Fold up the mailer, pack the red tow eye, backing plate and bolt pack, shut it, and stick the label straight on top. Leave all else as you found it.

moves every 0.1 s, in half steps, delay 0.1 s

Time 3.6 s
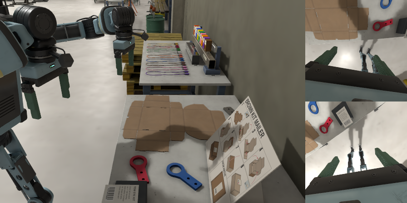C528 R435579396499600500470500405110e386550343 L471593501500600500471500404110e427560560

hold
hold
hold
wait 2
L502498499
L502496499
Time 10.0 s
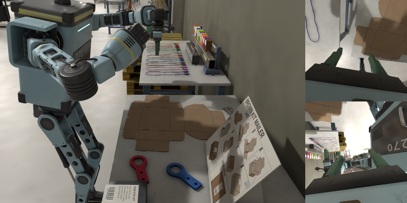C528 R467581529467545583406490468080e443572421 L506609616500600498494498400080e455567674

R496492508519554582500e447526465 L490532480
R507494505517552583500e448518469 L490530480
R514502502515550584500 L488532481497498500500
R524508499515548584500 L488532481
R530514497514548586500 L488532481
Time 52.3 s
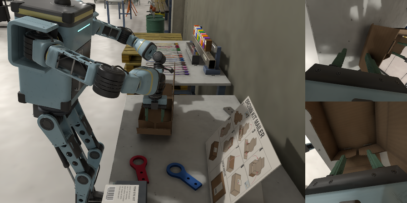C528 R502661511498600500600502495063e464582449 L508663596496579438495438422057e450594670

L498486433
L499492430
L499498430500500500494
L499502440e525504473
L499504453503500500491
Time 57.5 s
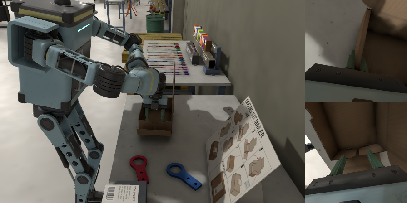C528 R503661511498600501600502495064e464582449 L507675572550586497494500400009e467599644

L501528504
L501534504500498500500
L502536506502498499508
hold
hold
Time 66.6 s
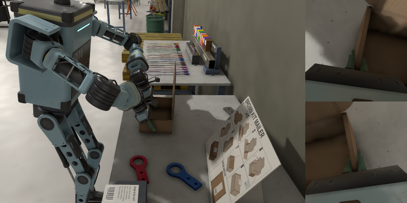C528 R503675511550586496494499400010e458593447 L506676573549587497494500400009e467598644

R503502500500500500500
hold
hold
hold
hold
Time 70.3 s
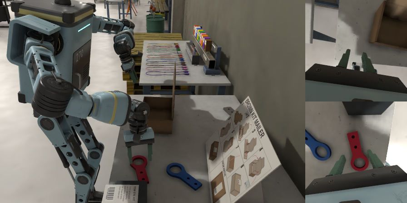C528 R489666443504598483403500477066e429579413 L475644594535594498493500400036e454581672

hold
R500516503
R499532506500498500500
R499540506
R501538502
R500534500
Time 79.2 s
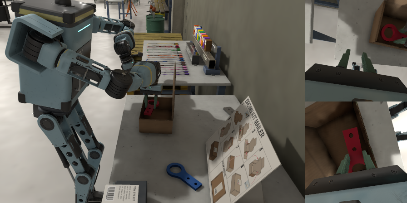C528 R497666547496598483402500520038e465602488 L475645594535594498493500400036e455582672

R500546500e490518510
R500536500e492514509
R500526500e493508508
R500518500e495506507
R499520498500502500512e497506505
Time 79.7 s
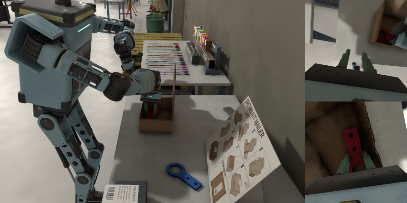C528 R497676547497598483402500520038e462606491 L475644594535594498493500400036e454581672

hold
R500502500500500500500
hold
hold
hold
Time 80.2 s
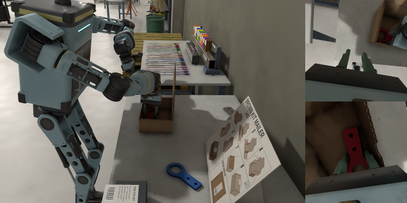C528 R497678547496598483402500521050e462606491 L475645594535594498493500400036e455582672

R503476500 L520500512500500500540
R507450499 L542500531500500500540e483476521
R513420500 L565500548498500501540
R513402500 L581502558500500503540
R512392499e525452486 L589502565501500502536
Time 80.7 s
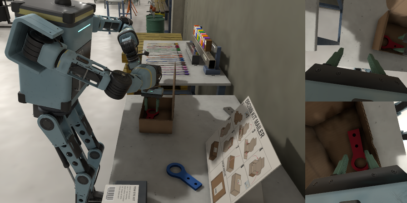C528 R499665547497598483402500521050e464603489 L486645602534594497493500400081e451578676

R507398492500494500500e522452483 L589502565
R492422471500472500500e515466458 L591502564498498501500
R476454447498452501500e505480432 L592502560
R469480435498440501500e498488420 L597502546501500502500
R469490435500438500500e491488418 L605500530
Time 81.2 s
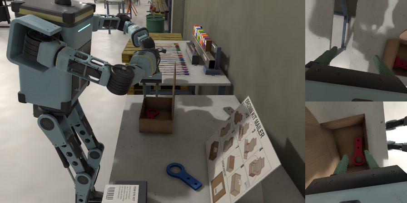C528 R497644539501598483400500495050e469593479 L511646619533595498494500400110e448573679

R469498435500438500500e487490419 L608504512500500500500
R469498435498438501500e483488420 L609506493
R468500436498438501500e478486420 L608508479500498500500
R469498438500438500500e476482420 L606506470502496499500
R468500436498438501500 L603508460502492499500
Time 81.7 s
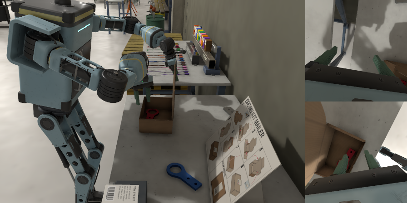C528 R488643522511598486420500440050e464589456 L541647619532595498494500400110e462575666

R469498438498440501500 L595508453502490499500
R476498453500452500500 L574506458499490498500
R483500468500466500500 L549504469499492498500
R490500485498482501500 L523504484502496499500
hold
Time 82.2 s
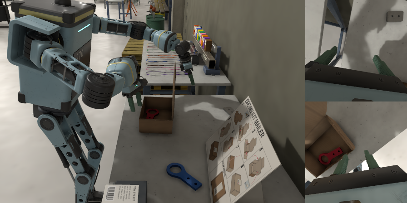C528 R481643509516598492454500411050e456586438 L561649609532595500502499400110e476579642

L501500502
hold
hold
L498500501
B500500499
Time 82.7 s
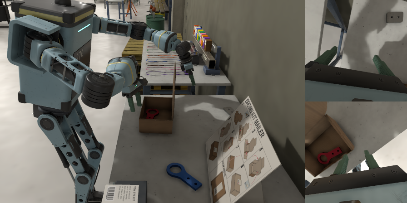C528 R481643509516598492455500411050e456585438 L562649609532595501502500400110e476579641

L498500507500498500500 B500500498
L496500508 B500500496
L495500509500498500500 B500500495
L496500511 B501500495
L495500514500498500500 B501500494
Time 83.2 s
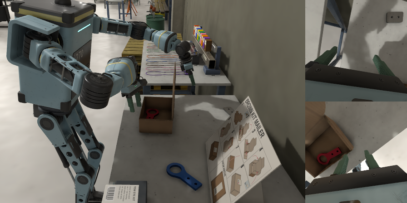C528 R480643507515598492454500411050e455585437 L561649608532595501502500400110e477579642

L494500518500496500500 B500501493
L492500519e495492517 B500501492
L490500520500498500500 B500500492
L492500522500496500500 B501500491
L489502521500494500500 B501500489
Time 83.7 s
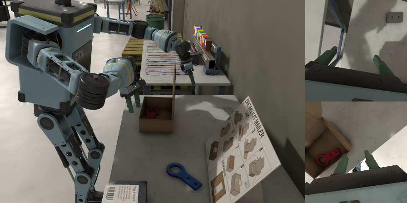C528 R479643505515598491451500413050e452585436 L561649609533595501502500400110e478578644

L489500524 B501501488
L488500530500496500500 B500501488
L486500531500494500500 B500500487
L485500532498494501500 B501500486
L486498531500494500500 B501501485
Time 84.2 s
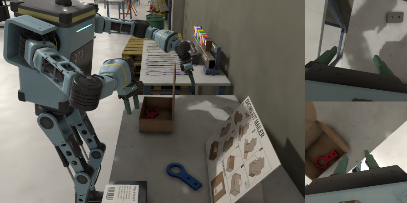C528 R477643501515598490447500415050e446585433 L561649609533595501502500400110e480577648

L486500534500494500500 B501501485
L484502538500494500500 B501500484
L484500541500492500500 B501500483
L483498536500492500500 B501501482
L481500540500494500500e483490531 B501501482
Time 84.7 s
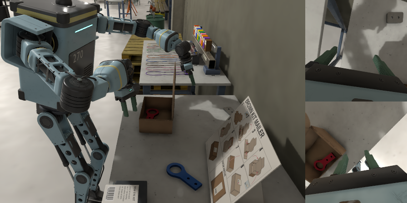C528 R475643496514598490442500419050e440585430 L562649609533594501502500400110e482577650

L482502545501494502500 B501501481
L482500545500492500500 B501501481
L479502544500492500500 B501500480
L479500547500492500500 B501500480
L479500547500492500500 B501501479
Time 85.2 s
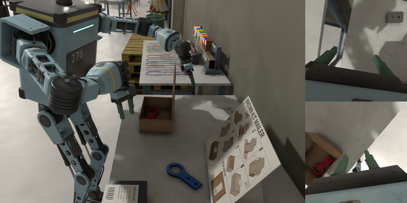C528 R471643490513598488435500424050e430585427 L561649609533594501502500400110e485575654

L478500550500490500500 B501501478
L478500550498490501500 B501501478
L478500550498492501500 B501501478
L477500551500492500500 B501501477
L477500551501490502500 B501501476
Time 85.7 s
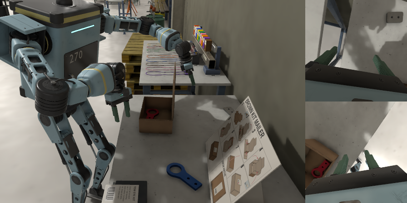C528 R467643485512598487430500429050e422585425 L562649609533595500502499400110e487574656

L476500554501490502500 B501501476
L476502554500490500500 B501501477
L476502554500490500500 B501500476
L476500554500490500500 B502500476
L475498555500490500500 B502501475
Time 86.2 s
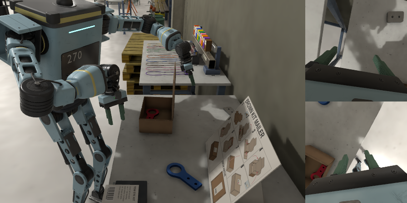C528 R461643478511598486424500436050e412585423 L561649609532595501502500400110e490572658

L475500555500490500500 B501501475
L476502557500490500500 B501501475
L476500557500490500500 B501501476
L475500555500490500500 B501501476
L475502555500492500500 B501501475
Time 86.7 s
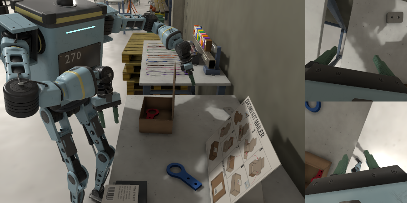C528 R455643472510598485418500443050e400585422 L562649609533595501503500400110e493569659

L476500557500490500500 B502501475
L475500555500490500500 B502501475
L475500555501490502500 B501501475
L475502555501490502500 B501501475
L476500554500490500500 B501501476
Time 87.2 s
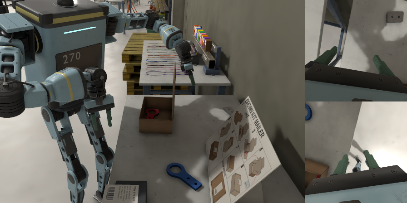C528 R448643467508598485413500451050e389585422 L562649608532595501502500400110e495565659

L476500554500490500500 B501501476
R500500500 L476500554500492500500 B501501476
L478500553500492500500e463492531 B501500476
L477500551500490500500e464494528 B501500477
L475500550500490500500 B502501478
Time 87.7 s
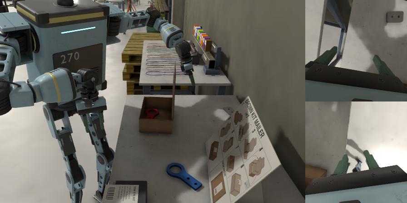C528 R440643462507598484408500460050e375585424 L562649608533594500502500400110e497561658

L475504553501490502500 B502501478
L481500550498492501500 B501501478
L480500549500492500500 B501501478
L477500548500492500500 B501501479
L479500547500492500500 B501501479
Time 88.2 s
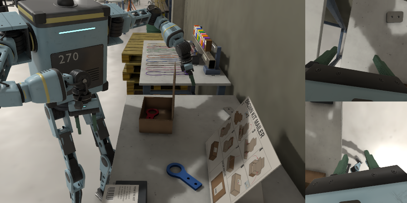C528 R434643459505598483405500468050e366585426 L562649608532595500502500400110e498557656

L482500545500492500500 B501501480
L482500542500492500500 B501500480
L480500543500492500500 B501500481
L481500540500492500500 B501501482
L482500539500492500500e472494517 B501501483
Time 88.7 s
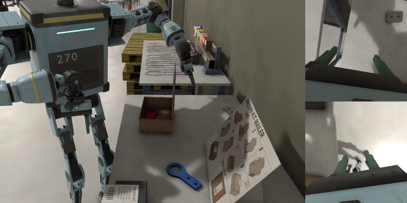C528 R428643456504598483403500475050e359585428 L562649608533595500502500400110e499554654

L485502540500494500500 B501501483
L486500537500494500500 B501500483
L484500535501494502500 B501500484
L485500532500494500500 B500500485
L486500531500494500500 B500501486
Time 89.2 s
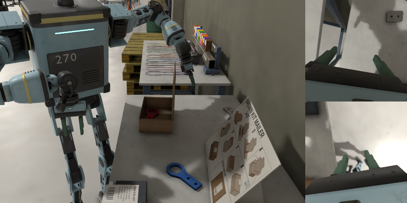C528 R422643454503598483402500481050e352585431 L562649608532595501502500400110e500551651

L488500530500494500500 B501501487
L489500529 B501501488
L490500526500496500500 B501500489
L489500524500496500500e482498509 B500500489
L489500521500496500500e485500510 B500500490
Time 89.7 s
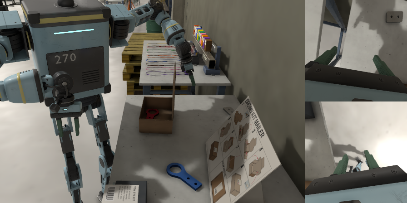C528 R418643453502598483401500486050e346585433 L562649608532595500502500400110e500549649

L492500522500496500500e486498508 B500500491
L494500518500496500500 B501501492
L494502515 B501501493
L495500514500498500500 B500500494
L494500512 B500500495
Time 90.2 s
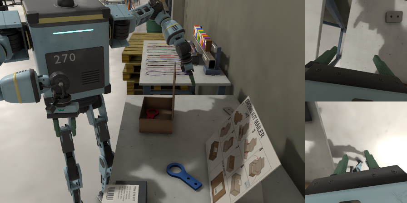C528 R416643453501598483401500489050e343585435 L562649608532595500501500400110e500548647

L493500511500498500500 B500500496
L498500507 B500500497
L500500503 B500500497
L498500504
hold
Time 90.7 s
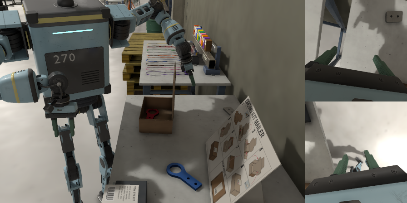C528 R414643453501598482400500490050e341585436 L562649607532595500501500400110e500547647

L498500501500498500500
hold
hold
L519502485500498500500
L541506468500494500500
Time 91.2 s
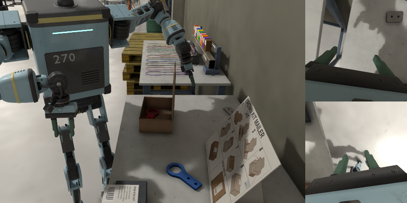C528 R414643453501598482400500490050e341585436 L562649608532595501502500400110e500547647

L563510451500490500500
L580512437500488500500
L585512431500486500500
L587512429500486500500
L588510431500486500500
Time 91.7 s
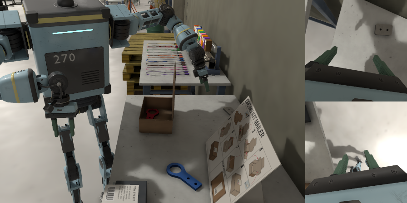C528 R414643453501598482400500490050e341585436 L584653590532595504514500401110e520557631

L587512432500488500500
L584516432500488500500
L582524433502488499500
L577542437502490499500
L565556444
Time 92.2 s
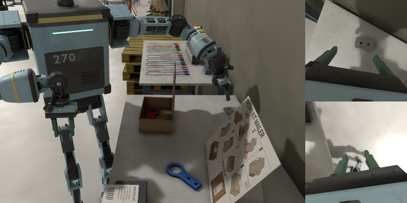C528 R414643453501598482400500490050e341585436 L605658573531595508525500403110e533565612

L546554459499498498500e524540410
L529542475
L515522490500500497500
L503510500
hold
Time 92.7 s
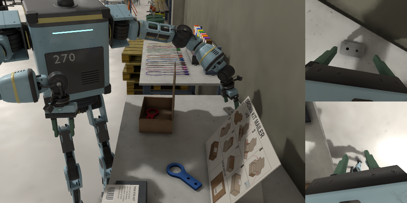C528 R414643453501598482400500490050e341585436 L614668564531595508527500404110e539575590

hold
L501512512
L502526519
L501534514
L502536506
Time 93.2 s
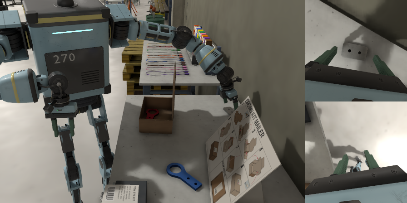C528 R414643453501598482400500490050e341585436 L614673567531595508526500404110e539578589

L500530503
L500524500
L501516502
L499512498
L500510500
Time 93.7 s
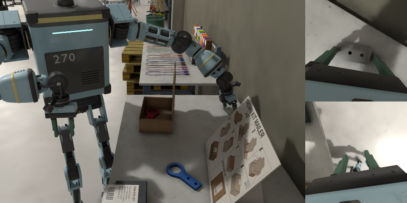C528 R414643453501598482400500490050e341585436 L614678568531594509527500404110e538582586

hold
L500508500498500501460
L500508500498500501460
L500508500497500500460
L499508498499500498460
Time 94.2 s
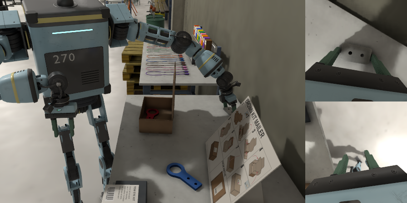C528 R414643453501598483400500490050e341585436 L614678568531595509527501404087e538583585

L500508497499500498490
L500510497498502501490
L500508497498502501490
hold
hold
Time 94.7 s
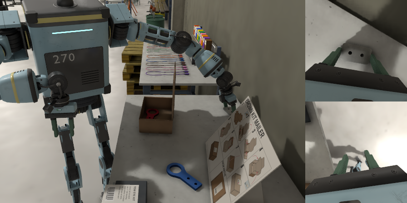C528 R414643453501598483400500490050e341585436 L614678568531595509526501404086e538583585

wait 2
L496482498
L488456504
L471436525499504498500
L448432538499510498500
L433438550500516500500
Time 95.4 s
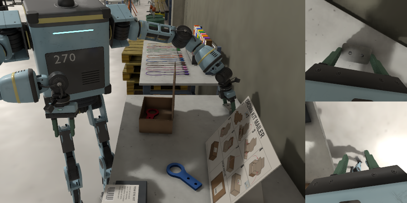C528 R414643453501598482400500490050e341585436 L610669571531595508524500403086e537571602

L419450559500520500500
L408460567500522500500
L405462570500524500500e433452603
L405462570500524500500e424454595
L402464569500524500500e417456588
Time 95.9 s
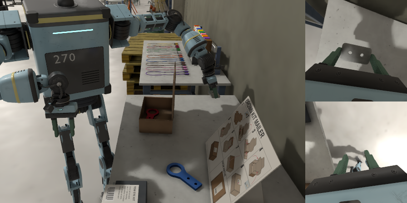C528 R414643453501598482400500490050e341585436 L589658586533594502506500400086e525559626

L399466566500526500500
L396470561500528500500
L390476558501528502500
L389478554500528500500e410446540
L405480547500526500500e421452529
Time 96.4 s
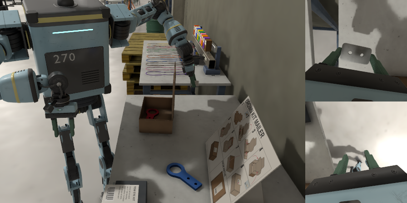C528 R414643453501598482400500490050e341585436 L561650604532595494482500402086e502545645

L427484534500520500500
L456490522500512500500
L482496509
hold
hold
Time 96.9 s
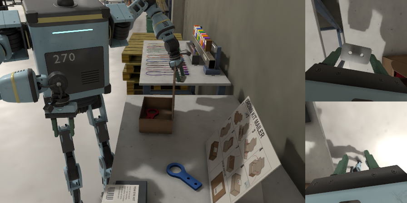C528 R414643453501598482400500490050e341585436 L545647612531594489467500406086e488537650

hold
B500500502
B500499508
B500499517
B499498527
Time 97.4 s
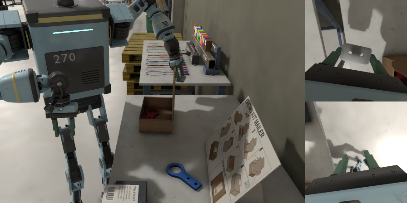C528 R415643453501598482401500489050e342585436 L544647613531595489468500405086e487537650

B499497536
B499496544
B499496551
B499496558
B499495564
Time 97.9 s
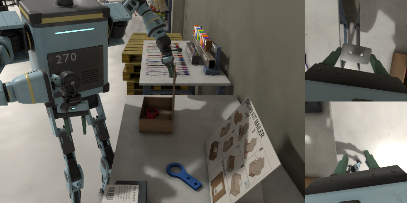C528 R427643456504598483403500475050e357585428 L532647633532595494482500402086e470537662

B499495569
B499494573
B498494577
B498494579
B499494580
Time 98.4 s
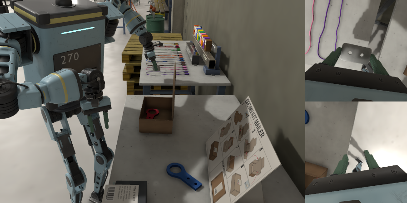C528 R449643465508598485413499450050e389585420 L502647664532595503509500400086e435537675

B499494580
B499494579
B498494577
B498494574
B499494570
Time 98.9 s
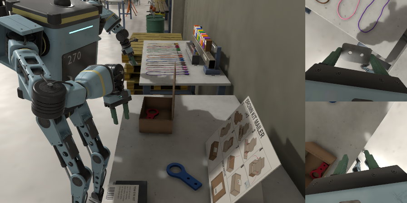C528 R468643482513598488433499426050e425585421 L459647688530595512538500408086e392537678

B499495565
B499496559
B499496552
B499496545
B499497537
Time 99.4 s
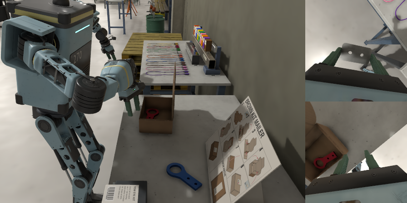C528 R481643501515598491454499411050e456585431 L419647698526595520561500421086e354537670

B500498528
B500499519
B500499510
hold
hold
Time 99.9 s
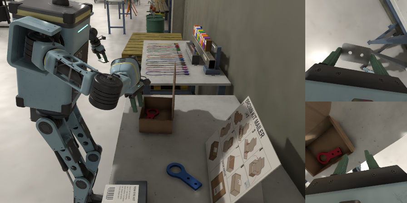C528 R483643507516598493461499408050e463585435 L406647698524595522567500426086e346537667

hold
hold
hold
R505500481500502500540 L518496481500504500500
R510502461499506498540 L540496461500508500500
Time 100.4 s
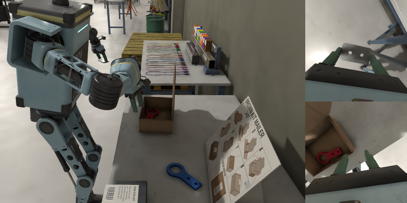C528 R483643507516598493461500408050e463585435 L406647698524595522567500426086e346537667

R517502441499508498540 L564496439500510500500
R523504426499510498539 L582496426500514500500
R524504417499510496500 L588496418500516500500e527550535
R524504417498510497500 L588496418500516500500e541552539
R524502417498512497500 L587496419500516497500e559548543
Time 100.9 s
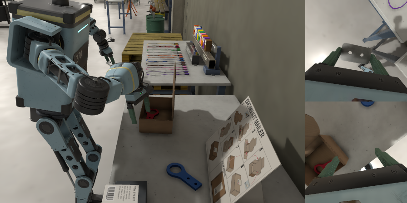C528 R489644488518598490453500412110e454583423 L426646679526595519557500418086e350546672

R524502417498512497500 L587498419499516498500e577544546
R527500418499510496500 L587496419500516500500e593544547
R527504418498510497500 L587496419500516500500e609542542
R524504417498512497500 L587496417499516498500e621540532
R523502419498512497500 L587496417500516500500
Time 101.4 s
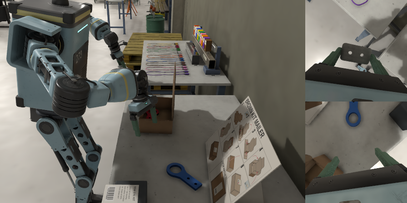C528 R495645466519597486444499417110e442578412 L450646657529595514544500410086e373558685

R524502417498510497500 L584496416500516500500
R524502417498510497500 L580496414500516500500
R523504419500512497500 L572496408499516498500
R523504419499512498500e476486486 L564496399499514498500
R523504419498512497500e481486489 L554498394500514500500
